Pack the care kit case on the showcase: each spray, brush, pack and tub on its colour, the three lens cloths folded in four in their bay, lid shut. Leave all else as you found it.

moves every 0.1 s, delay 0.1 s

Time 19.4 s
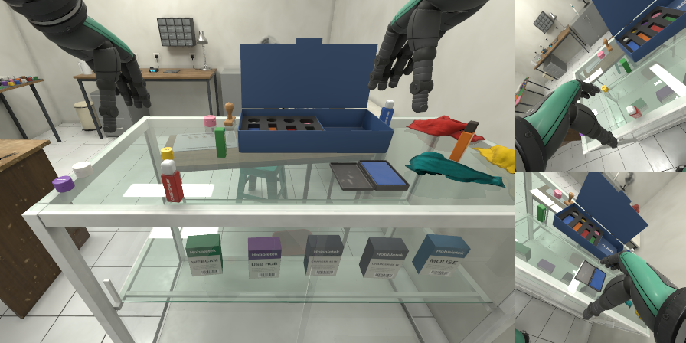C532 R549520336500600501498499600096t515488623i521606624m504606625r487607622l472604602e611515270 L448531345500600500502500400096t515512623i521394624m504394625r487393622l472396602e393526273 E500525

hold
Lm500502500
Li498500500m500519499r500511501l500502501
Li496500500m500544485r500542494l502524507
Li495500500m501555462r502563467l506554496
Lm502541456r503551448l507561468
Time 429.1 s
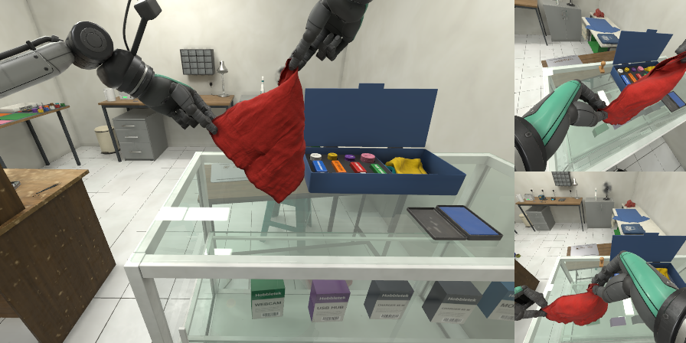C528 R517507372446583516527499596000t514534625i524547625m506547624r490543556l478542551e589508285 L474533368565575487493489401000t515460625i524450626m506451626r490457556l478459551e400525281 E500523

R496512510500491499500 L482484512504498513500
R496512509500491499500 L483484512504498512500e511482502
R496512509500491499500 L485484511504498511500
R496512508500492499500 L486484510504498510500
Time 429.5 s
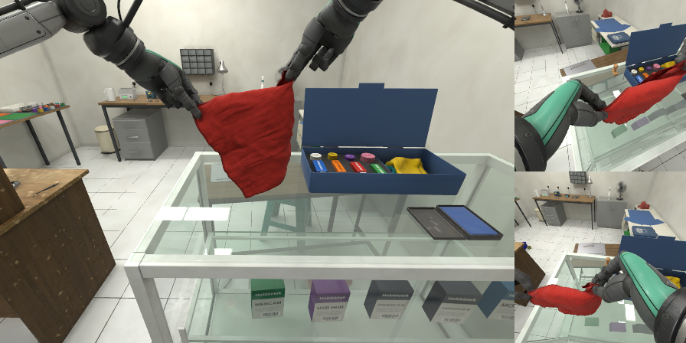C528 R515511376446583509516499599000t514534625i524547625m506547624r490543556l478542551e587511288 L467527373553585492496492400000t515460625i524450626m506451626r490457556l478459551e404518282 E500523

R495511507500493499500 L488485510504498509500
R494510506500493499500 L490487509504498509500
R495509506500494500500 L491488508503499508500
R496508505500495500500 L493490507503499507500
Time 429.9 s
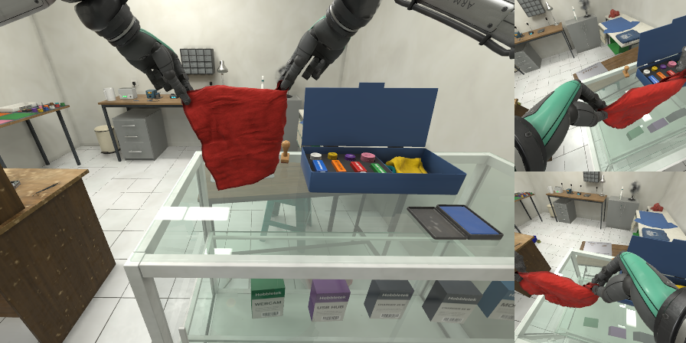C528 R513516379446584503505499600000t515534625i524547625m506547624r490543556l478542551e585514291 L462521377541591497499497400000t515460625i524450626m506451626r490457556l478459551e409513284 E500523

R496508504499496499500 L494491506502499506500
R497505504500496499500 L495492505502499505500
R498503502 L496495503502499503500
R499502501500499500500 L497497502501499502500
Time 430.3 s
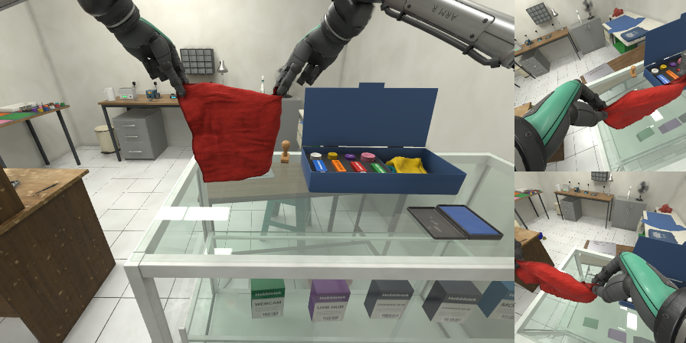C528 R512518380446584500500500600000t515534625i524547625m506547624r490543556l478542551e583515292 L460519379535594500501500400000t516460625i524450626m506451626r490457556l478459551e412511284 E500523

hold
R500500500
hold
hold
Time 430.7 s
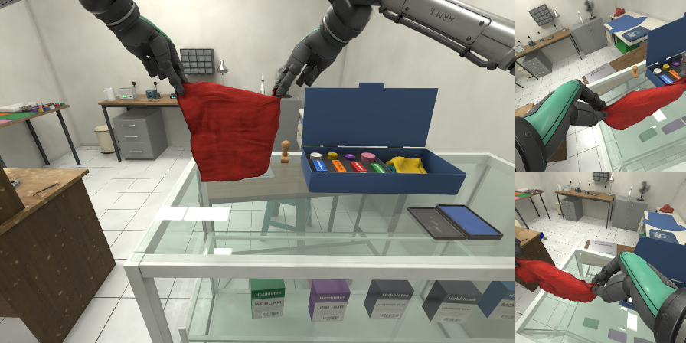C528 R511519380446584500500500600000t515534625i524547625m506547624r490543556l478542551e583515292 L459519379534594500501500400000t516460625i524450626m506451626r490457556l478459551e412511285 E500523

L500499499
hold
hold
hold
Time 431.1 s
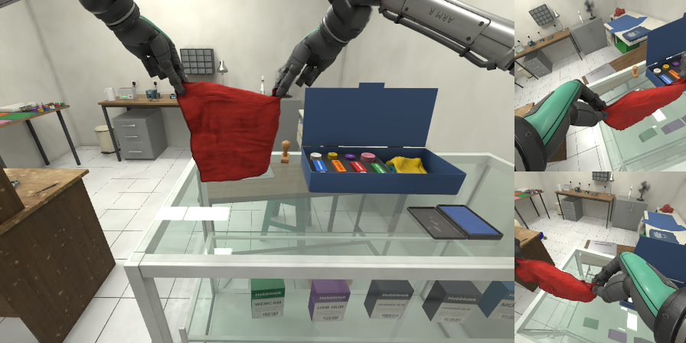C528 R511519380446584500500500600000t515534625i524547625m506547624r490543556l478542551e583515292 L460518379534594500501500400000t516460625i524450626m506451626r490457556l478459551e412511285 E500523

hold
hold
hold
hold
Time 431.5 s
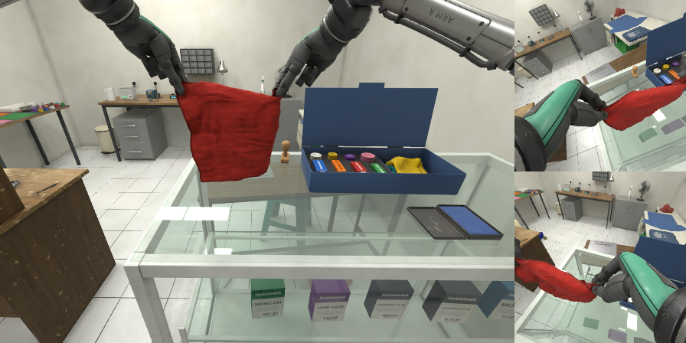C528 R511519380446584500500500600000t515534625i524547625m506547624r490543556l478542551e583515292 L460518379534594500501500400000t516460625i524450626m506451626r490457556l478459551e412511285 E500523

hold
hold
hold
hold
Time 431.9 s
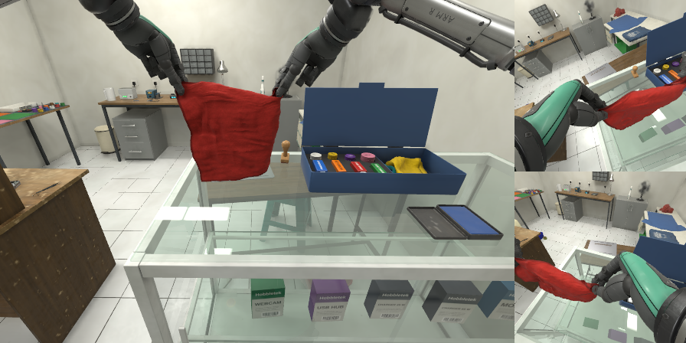C528 R511519380446584500500500600000t515534625i524547625m506547624r490543556l478542551e583515292 L460518379534594500501500400000t516460625i524450626m506451626r490457556l478459551e412511285 E500523

hold
hold
hold
hold
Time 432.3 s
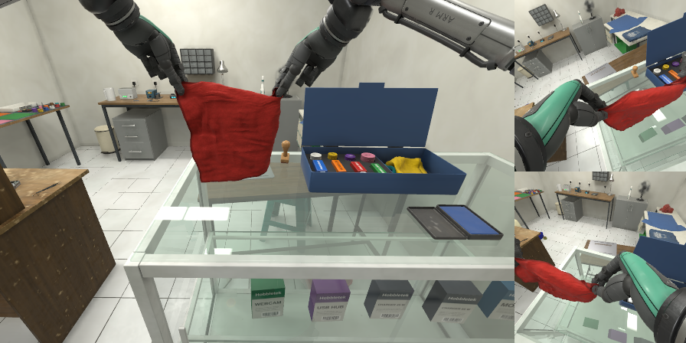C528 R511519380446584500500500600000t515534625i524547625m506547624r490543556l478542551e583515292 L460518379534594500501500400000t516460625i524450626m506451626r490457556l478459551e412511285 E500523

hold
hold
hold
R500500499 L499499499500500501500
R501501499500499501500 L500498499
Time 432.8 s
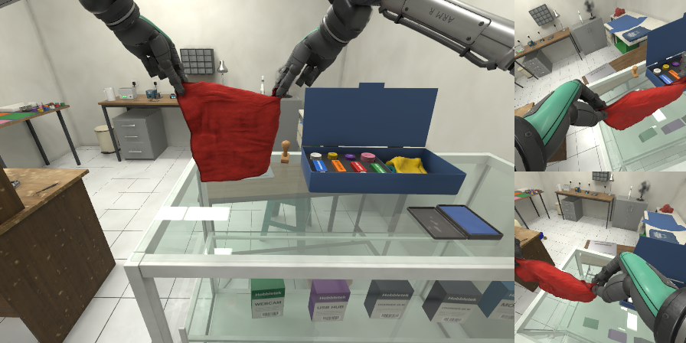C528 R511519380446584500500500600000t515534625i524547625m506547624r490543556l478542551e583516292 L459518379534594500501500400000t516460625i524450626m506451626r490457556l478459551e412510285 E500523

R501503498500499502500 L501496498500500501500
R501505497500500503500 L501495497500500502500
R501507496500500505500e512505497 L501493496500500503500
R501508495500500506500e513505497 L502492495500500504500
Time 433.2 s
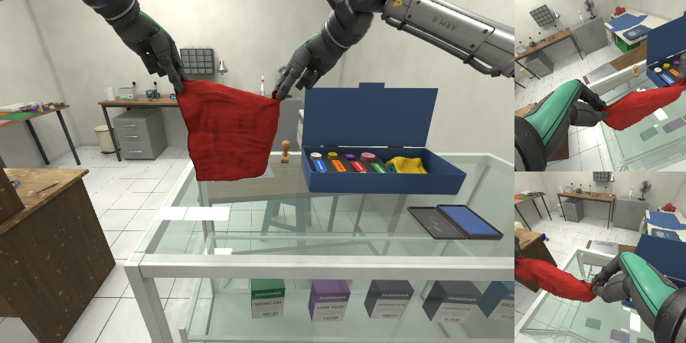C528 R511521379442581500499500600000t515534625i524547625m506547624r490543556l478542551e586518291 L460516378531595500501500400000t516460625i524450626m506451626r490457556l478459551e413509284 E500523

R500509494500500506500 L503490494500500504500
R499511494500500507500 L503490494500500504500
R499512494500500508500 L504489493500500505500
R498513493500500508500 L505489493500501506500
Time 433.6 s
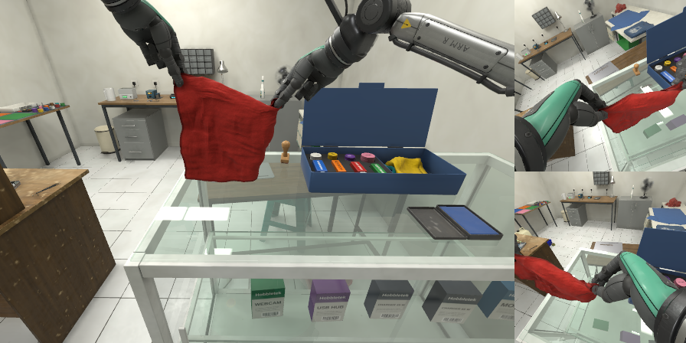C528 R510526376433575500500500600000t515534625i524547625m506547624r490543556l478542551e592522290 L461512375524597500501500400000t515460625i524450626m506451626r490457556l478459551e416506284 E500523

R497513491500499509500 L506487492501501506500
R497513491500499509500 L506487492500500506500
R496513491500500510500 L508487491500500506500
R495514491500500510500 L509488491500500506500
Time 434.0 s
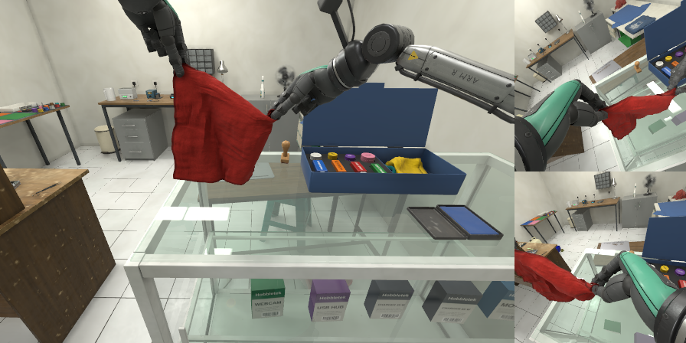C528 R509530373425566500499500600000t515534625i524547625m506547624r490543556l478542551e598528287 L463508373517599500501500400000t515460625i524450626m506451626r490457556l478459551e420502284 E500523

R494515491500500510500 L510488491500500506500
R493514491500500510500 L510488491500500507500
R492513491500500511500 L510489491500500507500e513487496
R492513491500499511500 L511489491500500506500
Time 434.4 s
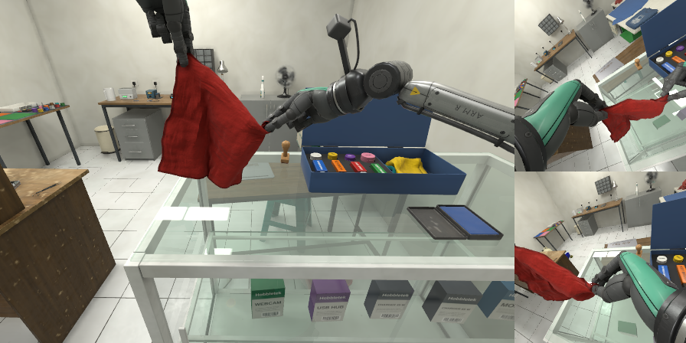C528 R505536369416554500500500600000t515534625i524547625m506547624r490543556l478542551e603534285 L467503369507600500501500400000t515460625i524450626m506451625r490457556l478459551e425498283 E500523

R491512491500499510500 L512489490500500506500
R491512492500500510500 L512491491500500507500
R490511492500500510500 L512491492500500507500
R490511492500500509500 L513492492500500506500
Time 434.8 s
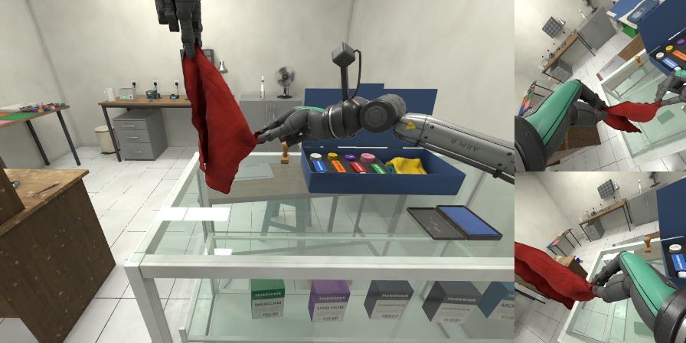C528 R501540366409540499499500600000t515534625i524547625m506547624r490543556l478542551e606539283 L472500366497600500501500400000t515460625i524450626m506451625r490457556l478459551e431494282 E500523

R491510492500500509500 L512493492500500505500
R491509492500500509500 L511493492500500505500
R490508493500500508500 L511494492500500505500
R491507494500500507500 L511495493500500505500
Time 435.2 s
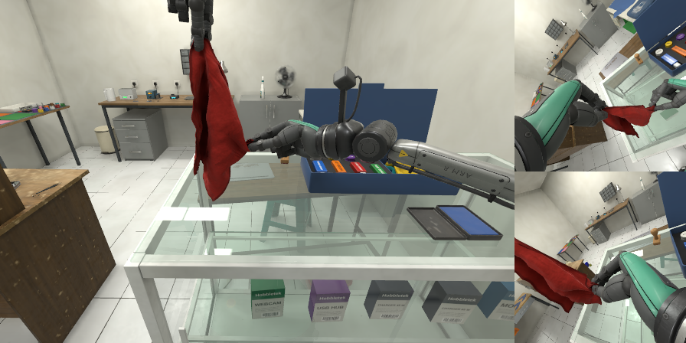C528 R497543363404528499499500600000t515535625i524547625m506547624r490543556l478542551e607543282 L477497362490599500501500400000t515460625i524450626m506451625r490457556l478459551e436492281 E500523

R492506494500500506500 L509496495500500504500
R493505495500500505500 L508497495500500504500
R493504496500500504500 L506497496500500503500
R494503496500499503500 L506497496500500502500
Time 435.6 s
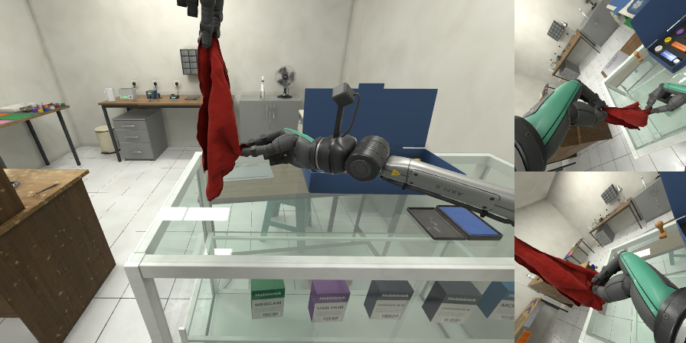C528 R494544360402520499499500600000t515535625i524547625m506547624r490543556l478542551e606546282 L480496360484599500501500400000t515460625i524450626m506451625r490457556l478459551e440491281 E500523

R496503498500500502500 L504497497500500501500
R498502499500500501500 L502498498500500501500
hold
R499501500500500500500
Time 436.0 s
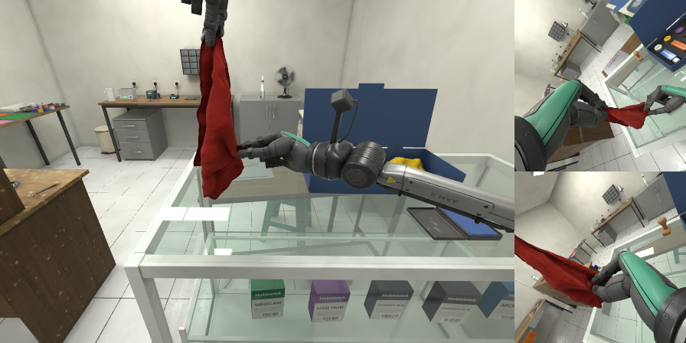C528 R493545359402517498499500600000t515535625i524547625m506547624r490543556l478542551e606547282 L481496360482598500501500400000t515460625i524450626m506452625r490457556l478459551e441491280 E500523

hold
hold
hold
hold
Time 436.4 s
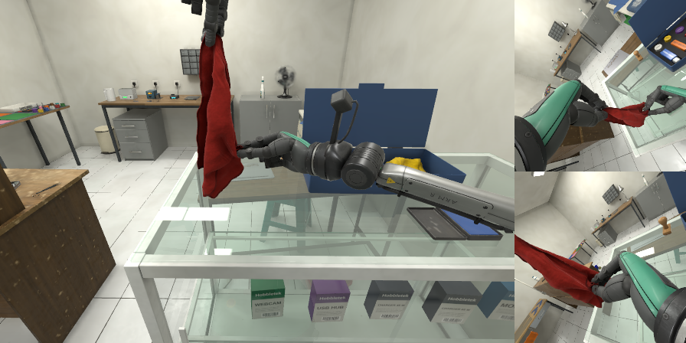C528 R493545359401517499499500600000t515535625i524547625m506547624r490543556l478542551e606548282 L482496360482598500501500400000t515460625i524450626m506452625r490457556l478459551e441491280 E500523

hold
hold
hold
hold
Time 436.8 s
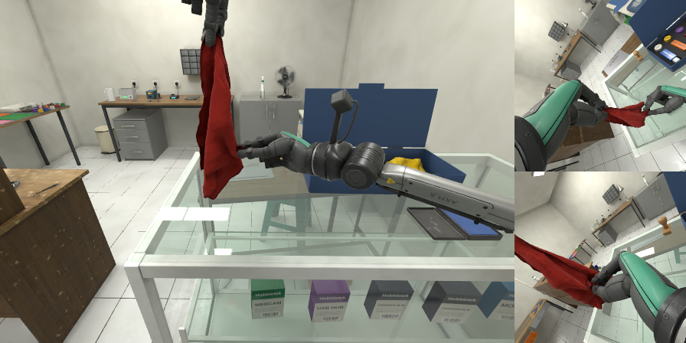C528 R493545359401517499499500600000t515535625i524547625m506547624r490543556l478542551e606548282 L482496360482598500501500400000t515460625i524450626m506452625r490457556l478459551e441491280 E500523

hold
hold
hold
hold
hold
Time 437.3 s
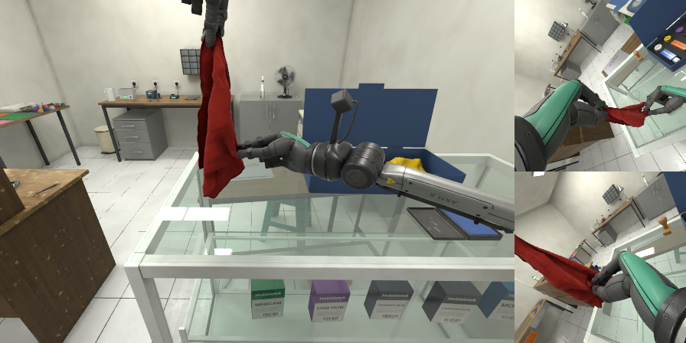C528 R493545359401517499499500600000t515535625i524547625m506547624r490543556l478542551e606548282 L482496360482598500501500400000t515460625i524450626m506452625r490457556l478459551e441491280 E500523

hold
hold
hold
hold
hold
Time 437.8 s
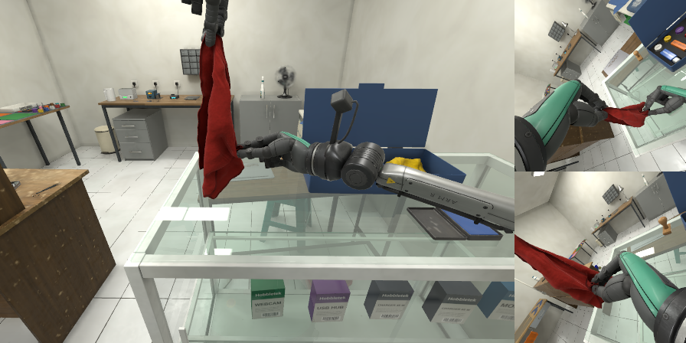C528 R493545359401517499499500600000t515535625i524547625m506547624r490543556l478542551e606548282 L482496360482598500501500400000t515460625i524450626m506452625r490457556l478459551e441491280 E500523

hold
Ri498495498
Rt500506498i500503501m500504500r500499502l500500501
Rt500495499i501514502m500516501r500498506l501499503
Rt500488500i500522501m500524502l501498505
Rt499486500i501520499m500519500
Ri499513499m500510500r500500502
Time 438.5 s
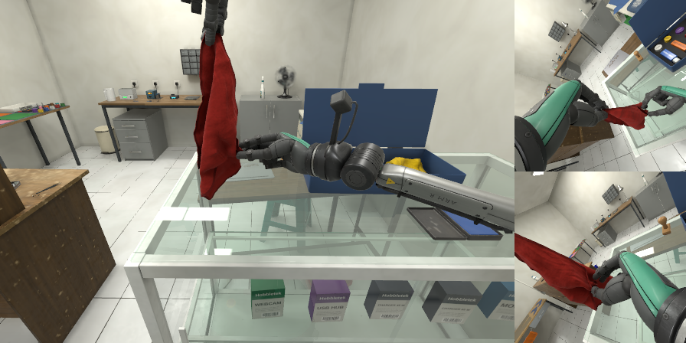C528 R493545359402517499499501600027t515526624i524566626m506568626r490541562l479540556e606548282 L482496360482598500501500400000t515460625i524450626m506451625r490457556l478459551e442491280 E500523

Rt500497500r500500502l500500502
R500500500r500500502
Rr500500502l500500502
hold
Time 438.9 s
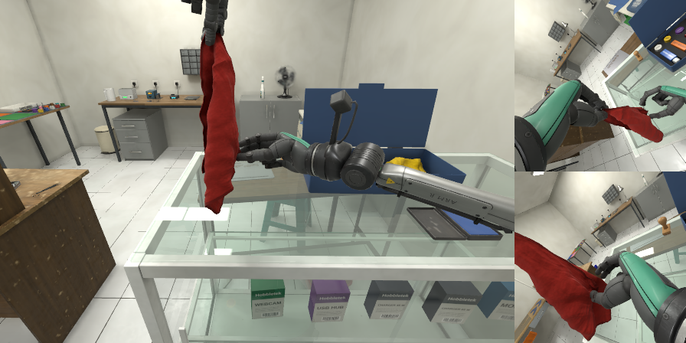C528 R493545360402517499499500600034t515522624i523572625m506571625r490541564l478540558e606548283 L482496360482598500501500400000t515460625i524450626m506451625r490457556l478459551e442491280 E500523

Rr500499501l500500501
Rr500499501l501500501
hold
hold
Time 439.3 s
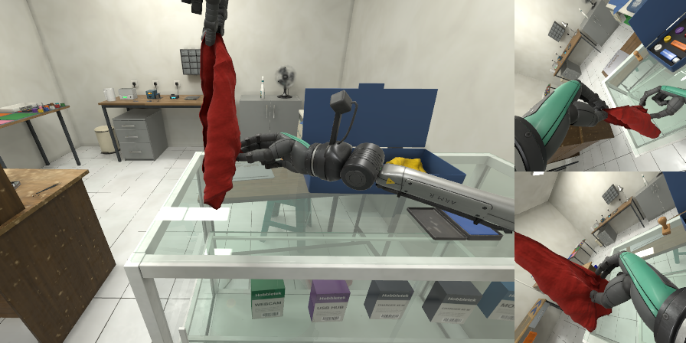C528 R493545360402517499499500600034t515522624i523572625m506571625r490540565l479540559e606548283 L482496360482598500501500400000t515460625i524450626m506451625r490457556l478459551e442491280 E500523

Rr500500501
hold
R501499500
R503499500
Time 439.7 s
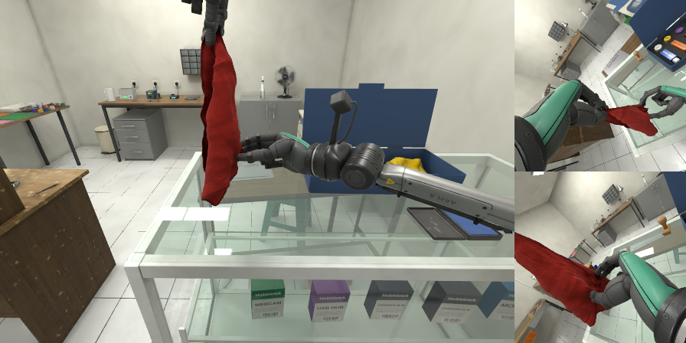C528 R493545360402517499499500600034t515522624i523572625m506571625r490540566l479540559e606548282 L482496360482598500501500400000t515460625i524450626m506451625r490457556l478459551e442491280 E500523

R506498500
R510498499
R513497499e508492493
R514497500e508491493
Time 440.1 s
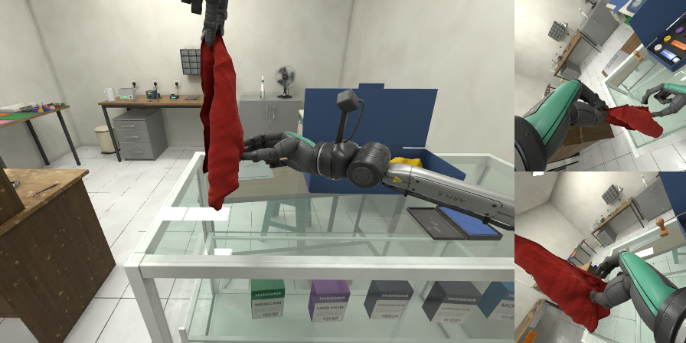C528 R497544360402517499499501600034t515522624i523572625m506571625r490540566l479540559e608546280 L482496360482598500501500400000t515460625i524450626m506451625r490457556l478459551e442491280 E500523

R513497500
R510498500
R507498499
hold
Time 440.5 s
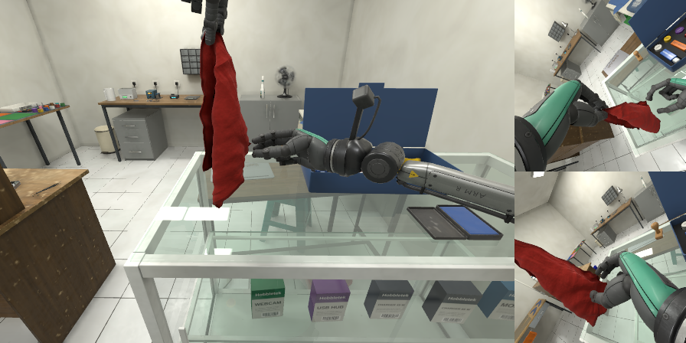C528 R501543360402518499499500600034t515522624i523572625m506571625r490540566l479540559e611544278 L482495360482598500501500400000t515460625i524450626m506451625r490457556l478459551e442491280 E500523

hold
hold
hold
hold
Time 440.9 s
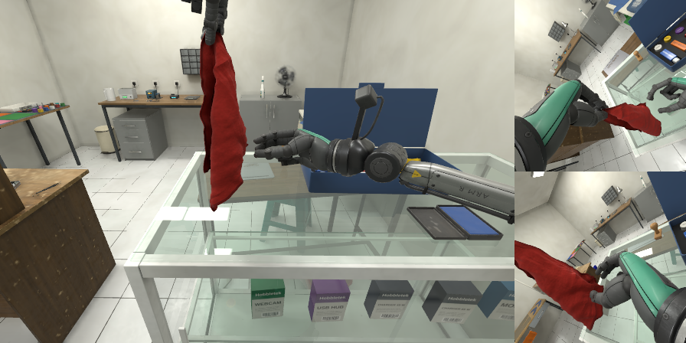C528 R501543360402518499499500600034t515522624i523572625m506571625r490540566l479540559e611544278 L482496360482598500501500400000t515460625i524450626m506451625r490457556l478459551e442491280 E500523

hold
hold
hold
hold
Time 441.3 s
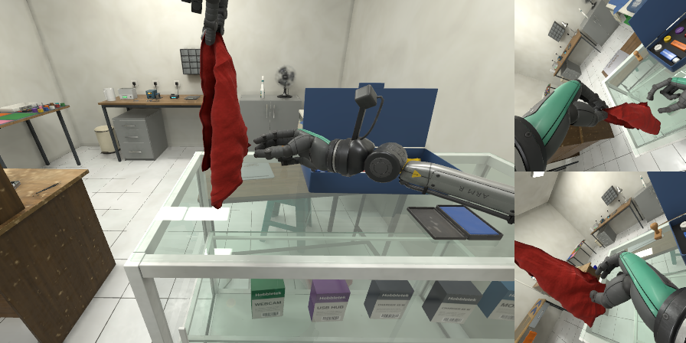C528 R501543360402518499499500600034t515522624i523572625m506571625r490540566l479540559e611544278 L482496360482598500501500400000t515460625i524450626m506451625r490457556l478459551e442491280 E500523

hold
hold
hold
hold
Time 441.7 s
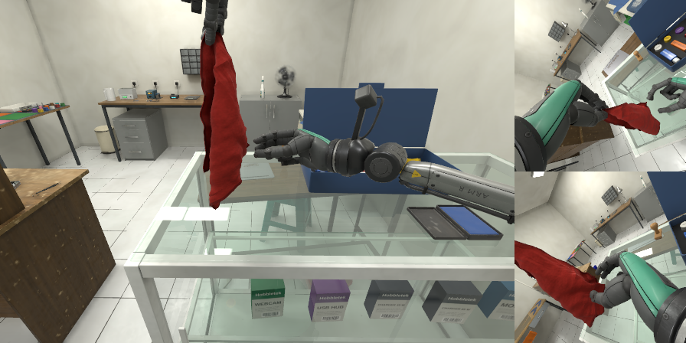C528 R501543360402518499499500600034t515522624i523572625m506571625r490540566l479540559e611544278 L482496360482598500501500400000t515460625i524450626m506451625r490457556l478459551e442491280 E500523

hold
hold
hold
hold
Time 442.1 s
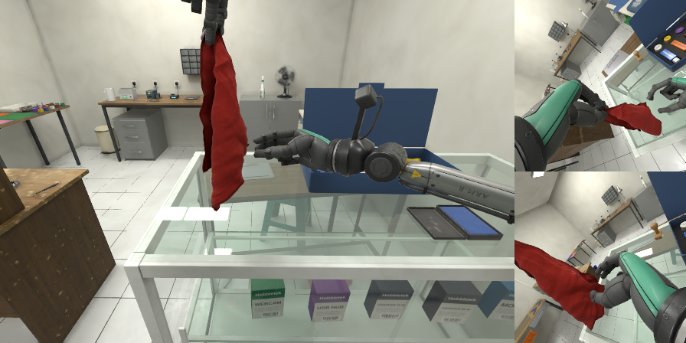C528 R501543360402518499499500600034t515522624i523572625m506571625r490540566l479540559e611544278 L482496360482598500501500400000t515460625i524450626m506451625r490457556l478459551e442491280 E500523

hold
hold
hold
hold
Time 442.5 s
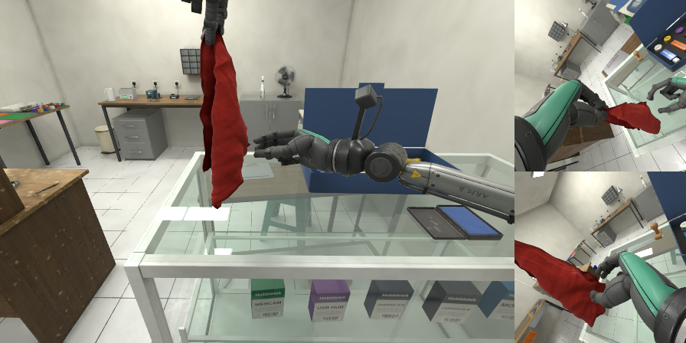C528 R501543360402518499499500600034t515522624i523572625m506571625r490540566l479540559e611544278 L482496360482598500501500400000t515460625i524450626m506451625r490457556l478459551e442491280 E500523

hold
hold
hold
hold
